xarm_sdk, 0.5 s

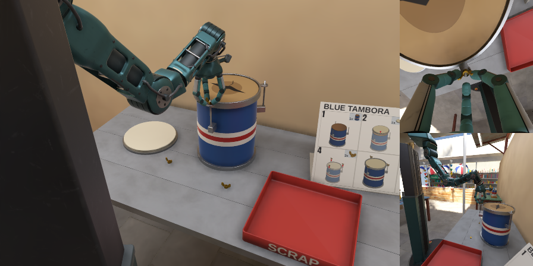R 524 -278 325, 0 -1 -100, -99 -16 0, 22, tips 0 -21 153, 15 9 152, -16 9 153. Base. Camera -438 -244 831, 83 0 -55, -3 -100 -4
arm.set_servo_cartesian([524.2, -278.2, 325.4, 179.8, -0.3, -81.0])
arm.set_gripper_position(125)
arm.move_thumb(0.0, -21.1, 153.4)
arm.move_index(15.5, 8.9, 152.4)
arm.move_middle(-16.2, 9.3, 152.7)
base.move(0.0, 0.0, 0.0)

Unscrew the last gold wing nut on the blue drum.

arm.set_servo_cartesian([523.1, -280.3, 325.8, 179.8, -0.3, -62.9])
arm.set_gripper_position(116)
arm.move_thumb(0.0, -16.6, 151.7)
arm.move_index(17.4, 9.6, 152.7)
arm.move_middle(-15.8, 8.9, 152.8)
base.move(-0.1, 0.0, 0.0)
